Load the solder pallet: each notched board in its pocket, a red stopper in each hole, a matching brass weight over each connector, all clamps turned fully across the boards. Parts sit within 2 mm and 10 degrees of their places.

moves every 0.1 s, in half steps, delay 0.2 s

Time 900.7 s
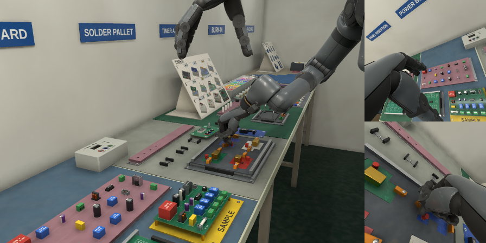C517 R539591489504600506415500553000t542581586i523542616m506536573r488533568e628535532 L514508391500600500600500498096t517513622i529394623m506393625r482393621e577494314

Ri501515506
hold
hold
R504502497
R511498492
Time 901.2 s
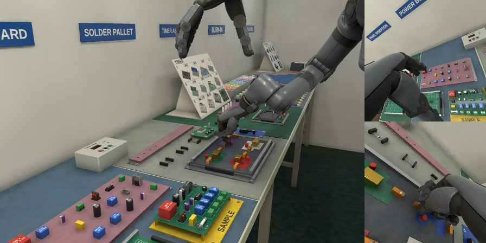C517 R539591490504600506415500553000t542581586i523544618m506536573r488533568e628535532 L514508391499600501600501498096t517513622i529394623m506393625r482393621e577494314

R507488493i501514505
R504478497i501511504
R505470507i500504502e501484514
R512470520i499494499
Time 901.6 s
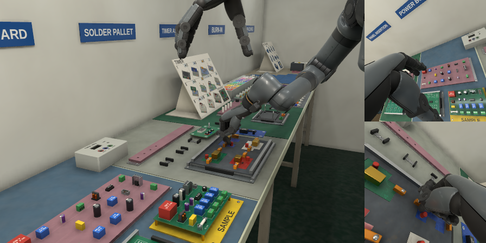C517 R541590489504600506415500553000t542582585i524553622m506536573r488533568e629535532 L514508391500600500600500498096t517513622i529394623m506393625r482393621e577494314

R525478546i499491497
R539488572i499493497
R539496586
R535504585i500498499e556428536
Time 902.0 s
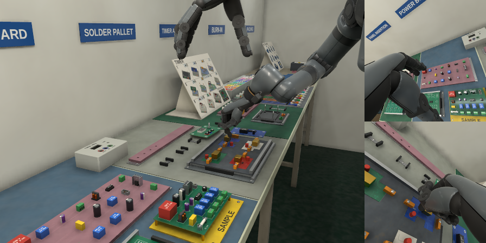C517 R544584494504600506415500553000t542582586i524553623m506536573r488533568e632530537 L513508391500600501600500498096t517513622i529394623m506393625r482393621e578494314

R525514564e539446523
R513520544
R505520524
R504518507
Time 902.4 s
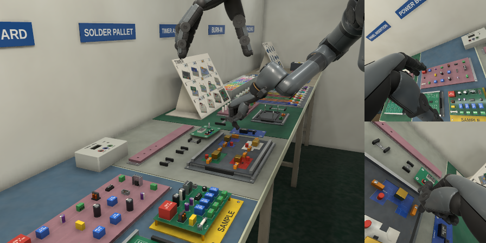C517 R551585511504600506415500553000t542581586i524549621m506536573r488533568e645516544 L514508391500600500600500498096t517513622i529394623m506393625r482393621e577494314

R502510500
hold
R500500500
hold
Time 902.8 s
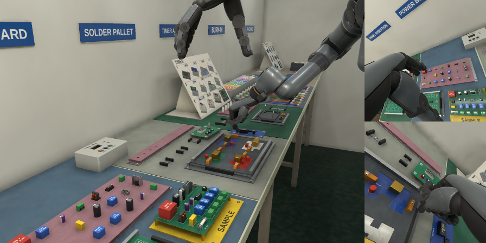C517 R552588514504600506415500553000t542581586i524549621m506536573r488533568e646515544 L514508391500600500600500498096t517513622i529394623m506393625r482393621e577494314

R500502500
R502510498
R504516497
R504512497
R501508496
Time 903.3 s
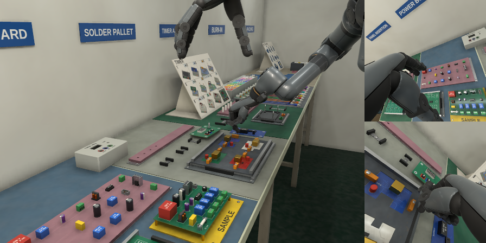C517 R552589514504600506415500553000t542581586i524549621m506536573r488533568e646516544 L514508391500600500600500498096t517513622i529394623m506393625r482393621e577494314

R498504488
R495502483
R492500481
R490500480i500499499
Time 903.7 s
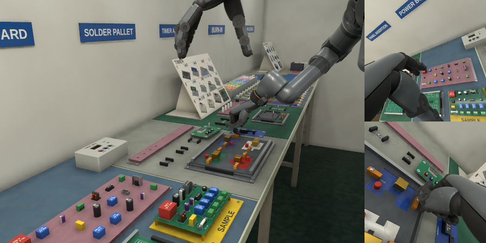C517 R553591513504600506415500553000t542581586i524549621m506536573r488533568e646518543 L514508391500600500600500498096t517513622i529394623m506393625r482393621e577494314

R486500478i500499499
R482500483
R482500489i500504502 L497502496
R483504495i501509505
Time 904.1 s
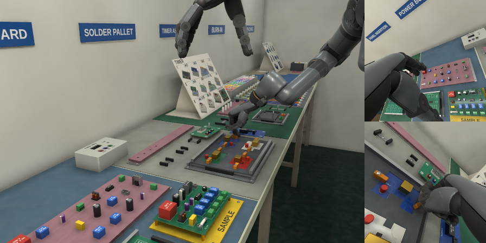C517 R551591510504600506415500553000t542581586i523545619m506536573r488533568e644521541 L514508392499600500600501498096t517513622i529394623m506393625r482393621e577494315

R488504502i501512506
Ri501515506
Ri501515506
Ri501515506
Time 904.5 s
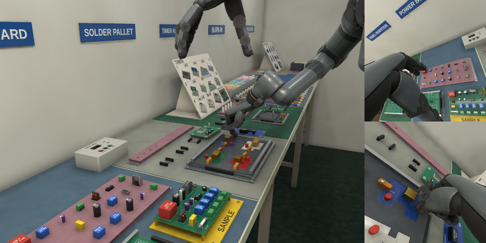C517 R548591508504600506415500553000t542581586i523543618m506536573r488533568e642523541 L514508391499600500600501498096t517513622i529394623m506393625r482393621e578494314

Ri501515506
hold
R496506503
R504502499
R513498495e507490505
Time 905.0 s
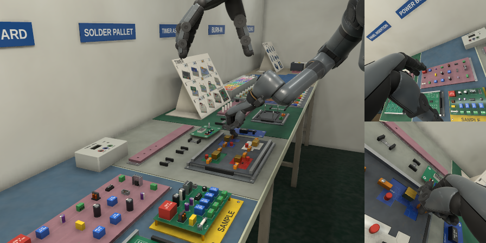C517 R548591508504600506415500553000t542581586i523545619m506536573r488533568e642523541 L514508391499600501600501498096t517513622i529394623m506393625r482393621e578494314

R512488498i501515505
R507476503i501510503
R505462507i500502500
R509458506i499493497
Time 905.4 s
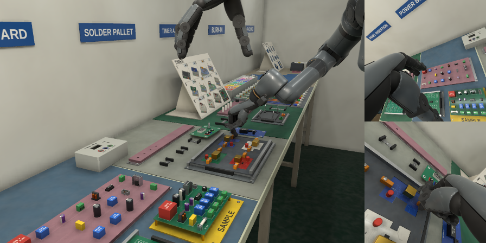C517 R550589507504600506415500553000t542582585i524557624m506536573r488533568e643521541 L513508391500600500600500498096t517513622i529394623m506393625r482393621e578494314

R507472505i499491497
R502490502
Ri499497499
Ri500498499
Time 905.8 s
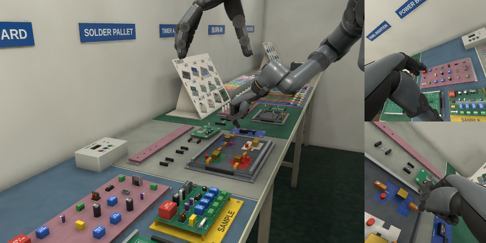C517 R552582508504600506415500553000t542582585i524551621m506536573r488533568e645517544 L514508391500600500600500498096t517513622i529394623m506393625r482393621e578494314

R500496500t500486517i502516504m500506502r499507499
R500474500t480448537i502523504
R498452492t477439534i502525503m500505501e492482510
R488450458t478447519i502521501m500503501e464508501
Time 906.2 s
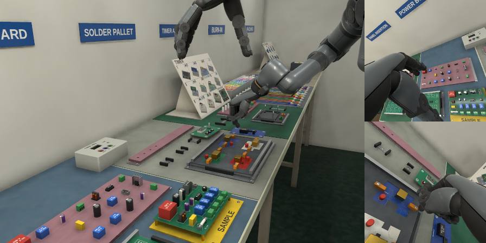C517 R552581508504600506415500553000t543574596i524558623m506539574r487537567e645517544 L513508391500600500600500498096t517513622i529394623m506393625r482393621e578494314

R472458420t487463504i502518500
R461476398t494474501i501517500
R459492388t498480500i502517500
R461498383t499482497i501514499
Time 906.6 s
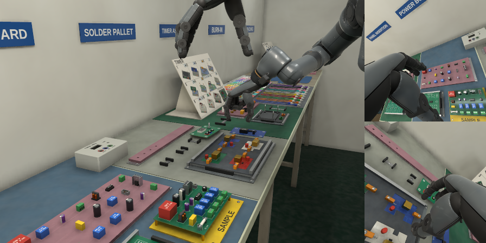C517 R548571497503600506415500553039t518509624i527586625m506543575r487540567e637520543 L514508391499600500600501498096t517513622i529394623m506393625r482393621e577494314

R463500387i501510498
R470500410t500493498e424538437
R479500437
R490500469
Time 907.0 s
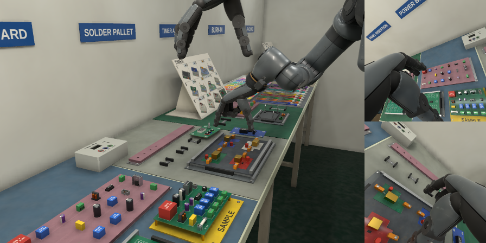C517 R539571472504600506415500553068t517489622i529603624m506544575r487540567e615537528 L513508391500600500600500498096t517513622i529394623m506393625r482393621e577494314

R496500493
hold
hold
hold
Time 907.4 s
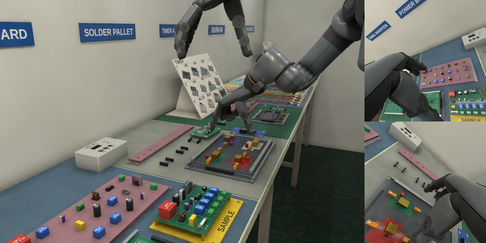C517 R536571466504600506415500553071t517487622i529605624m506544575r487540567e608540522 L514508391500600500600500498096t517513622i529394623m506393625r482393621e578494314

hold
hold
hold
hold
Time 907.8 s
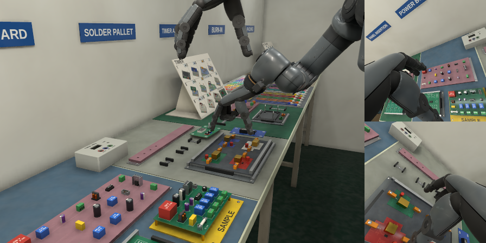C517 R536571466504600506415500553071t517487622i529605624m506544575r487540567e608540522 L513508391500600500600500498096t517513622i529394623m506393625r482393621e578494314

hold
hold
hold
hold
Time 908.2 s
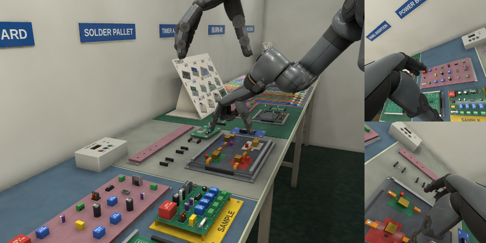C517 R536571466504600506415500553071t517487622i529605624m506544575r487540567e608540522 L514508391500600500600500498096t517513622i529394623m506393625r482393621e578494314

hold
hold
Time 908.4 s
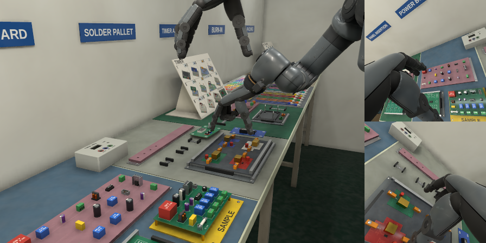C517 R536571466504600506415500553071t517487622i529605624m506544575r487540567e608540522 L514508391500600500600500498096t517513622i529394623m506393625r482393621e578494314

hold
hold
hold
hold
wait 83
done
